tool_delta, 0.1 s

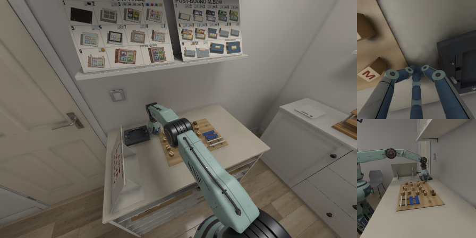R -183 706 650, -6 99 9, -89 -9 44, 0, tips 0 -7 146, 6 3 148, -6 3 148. Base. Camera 722, 0 65 76, 100 0 0

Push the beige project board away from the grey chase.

R494481500500500500524t500523485i469482473m531482473 B500500500
